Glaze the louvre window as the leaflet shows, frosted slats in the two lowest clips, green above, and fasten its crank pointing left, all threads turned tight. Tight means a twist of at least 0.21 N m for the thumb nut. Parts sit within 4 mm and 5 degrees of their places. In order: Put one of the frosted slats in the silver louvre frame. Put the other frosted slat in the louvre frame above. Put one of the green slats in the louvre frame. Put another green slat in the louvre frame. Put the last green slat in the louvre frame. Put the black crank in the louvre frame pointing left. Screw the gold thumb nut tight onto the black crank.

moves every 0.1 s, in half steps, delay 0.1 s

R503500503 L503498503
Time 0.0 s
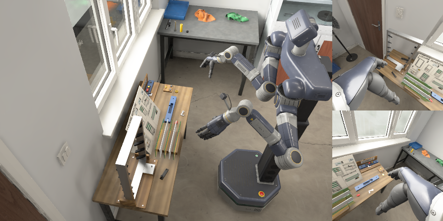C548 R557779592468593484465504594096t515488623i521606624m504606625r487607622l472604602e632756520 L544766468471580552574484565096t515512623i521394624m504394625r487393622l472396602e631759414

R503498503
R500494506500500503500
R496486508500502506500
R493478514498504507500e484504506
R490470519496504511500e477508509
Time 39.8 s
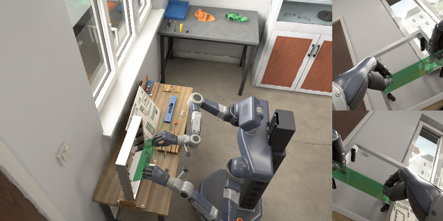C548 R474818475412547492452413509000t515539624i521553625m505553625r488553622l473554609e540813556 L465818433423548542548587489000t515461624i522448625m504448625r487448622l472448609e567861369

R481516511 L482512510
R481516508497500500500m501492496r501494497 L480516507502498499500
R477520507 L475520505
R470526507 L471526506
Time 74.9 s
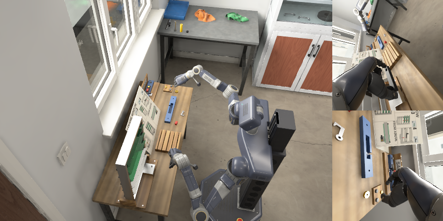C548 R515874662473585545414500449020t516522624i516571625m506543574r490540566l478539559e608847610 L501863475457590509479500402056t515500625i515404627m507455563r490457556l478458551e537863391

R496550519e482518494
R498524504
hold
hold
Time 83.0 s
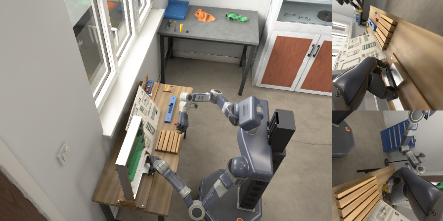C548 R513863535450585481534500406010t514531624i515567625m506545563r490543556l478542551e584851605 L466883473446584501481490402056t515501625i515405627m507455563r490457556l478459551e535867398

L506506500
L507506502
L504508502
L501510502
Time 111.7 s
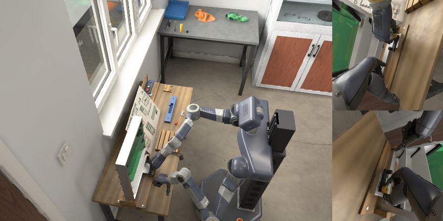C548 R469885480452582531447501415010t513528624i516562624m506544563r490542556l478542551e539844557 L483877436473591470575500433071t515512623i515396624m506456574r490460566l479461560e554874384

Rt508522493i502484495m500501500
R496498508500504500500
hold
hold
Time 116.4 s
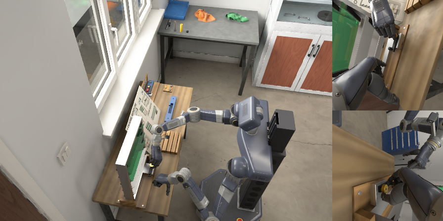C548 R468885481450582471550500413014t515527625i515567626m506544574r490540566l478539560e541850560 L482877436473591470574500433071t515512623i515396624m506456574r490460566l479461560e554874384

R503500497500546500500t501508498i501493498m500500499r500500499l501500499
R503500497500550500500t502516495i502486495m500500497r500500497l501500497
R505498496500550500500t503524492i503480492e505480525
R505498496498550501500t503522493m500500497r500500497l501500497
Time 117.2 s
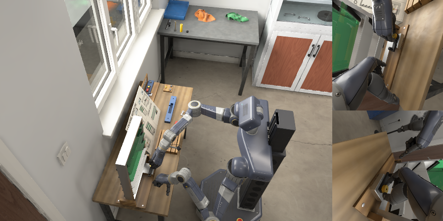C548 R469886481444582511482501402010t511528624i516563624m507544569r490540561l479539555e541840565 L483877436473591470575500433071t515512623i515396624m506456574r490460566l479461560e554874384

R500496497500552500500t509522493i503483495m500500497r500501497l500501498
R499498498500552503500
R497498500500542503500t513523493m500500497r500501498l500501498
R497500503500524500500
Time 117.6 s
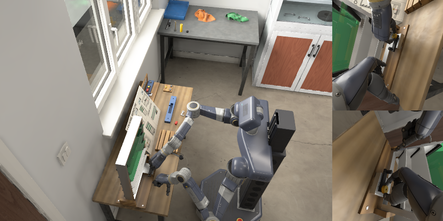C548 R469885480451582530448500415007t509532623i518562625m507544566r490541558l479540553e538838557 L483877436473591470575500433071t515512623i515396624m506456574r490460566l479461560e554874384

Rt506513495m500501498r500501499l500501499
Rt507515495i501484494l500501499
hold
R501498502500500500500m500500499r499501499
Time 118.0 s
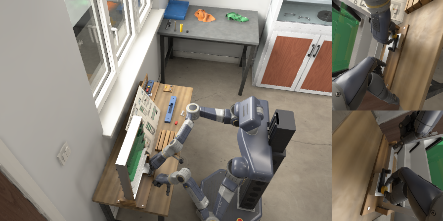C548 R469885479453582533443500418004t509534623i518561624m507545563r490542557l478541551e538838556 L483877436473591470574500433071t515512623i515396624m506456574r490460566l479461560e553874384

hold
hold
Rt508517494r500501499
hold
R501498502
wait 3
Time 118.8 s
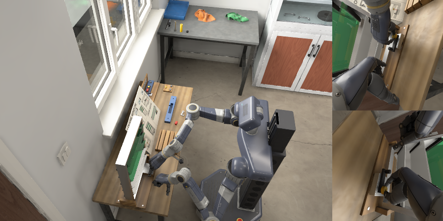C548 R469884479453582533443501418005t509533623i518561625m507545563r490543556l478542551e538838556 L483877436473591470574500433071t515512623i515396624m506456574r490460566l479461560e553874384

Rt505511497i500490497
Rt501503499i500498499
Rt500499500i500501500
Rt500497500i500502500
Rt500496500i500503500
Rt501492500i500506500m500500501r500500501l500500501
Rt504490501i498510500m500499505r500498504l500499504
Rt506490502i498507501m500498507r500499503l500499503
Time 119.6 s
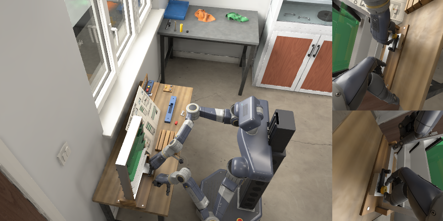C548 R469884479453582533442501418013t509528623i518566625m507545563r490543557l478542551e538838556 L483877436473591470574500433071t515512623i515396624m506456574r490460566l479461560e554874384

Rt505496502i498503501m500499507r500498506l501498505
Rm500500506l500500503
Ri499500500m500501504r500500504l500500503
Rt500501500r500500502l500500502
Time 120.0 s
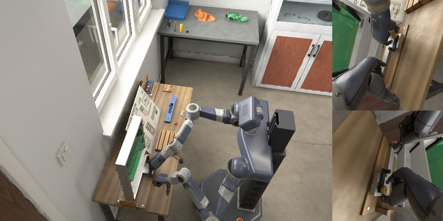C548 R469884479453582533442501418021t515521625i516571626m507543572r490540563l478540557e538838556 L483877436473591470574500433071t515512623i515396624m506456574r490460566l479461560e554874384

Rm500500502r500500502
Rr500500502
Rr500500502l501500501
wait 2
R515488503t500499500i500501500l500499501
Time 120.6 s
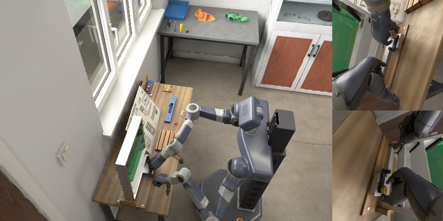C548 R469884479453582533443501418021t515522625i515572625m507543574r490540566l479540559e538838556 L483877436473591470574500433071t515512623i515396624m506456574r490460566l479461560e554874384

R534476503t500497500i500503500
R561470498
R586466496499496498500e505484522
R588456514496484493500e515474552
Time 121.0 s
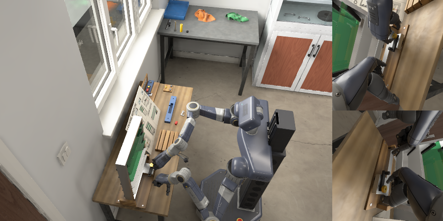C548 R481879479453582532444500417025t515519625i515574625m507543574r490540566l478539560e539836560 L483877436473591470574500433071t515512623i515396624m506456574r490460566l479461560e554874384

R582446538494472484500e530478582
R575442557492462478500
R566440562491458477500
R551450551492466481500
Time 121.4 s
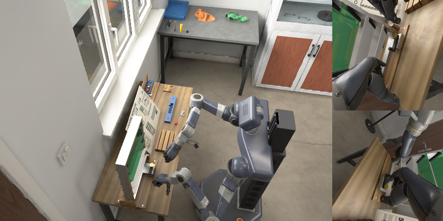C548 R498867488459590515467501405025t515519625i515575625m507543575r490540566l478539560e548832579 L483877436473591470574500433071t515512623i515396624m506456574r490460566l479461560e554873384

R535464536494476487500
R518482519496486493500
R505494506
hold
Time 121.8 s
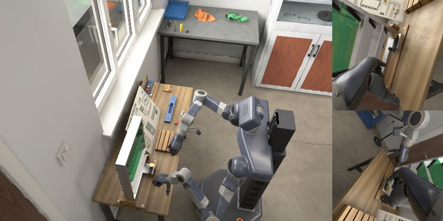C548 R503862493462592508479499402025t515519625i515575625m507543575r490540566l478539560e552834584 L483877436473591470574500433071t515512623i515396624m506456574r490460566l479461560e554873384

hold
hold
hold
hold
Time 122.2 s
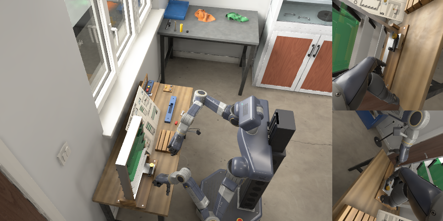C548 R503862493463592508479500402025t515519625i515575625m507543575r490540566l478539560e552834584 L483877436473591470574500433071t515512623i515396624m506456574r490460566l479461560e554873384

hold
hold
hold
R503498500
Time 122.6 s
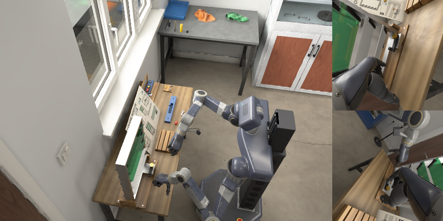C548 R503862493463592508479500402025t515519625i515575625m507543575r490540566l478539560e552833584 L483877436473591470574500433071t515512623i515396624m506456574r490460566l479461560e554873384

done
